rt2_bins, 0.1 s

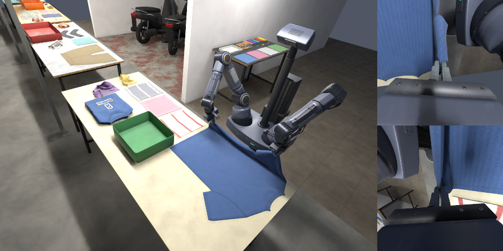R 277 -249 81, -44 0 -90, 90 -1 -44, 4. L 283 256 176, -29 0 -96, -96 1 29, 5. Base. Camera 1258 508 1045, -53 -55 -64, -76 64 8

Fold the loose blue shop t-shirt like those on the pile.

0 125 128 128 128 128 128 255 125 128 127 128 128 128 239 131 128 128
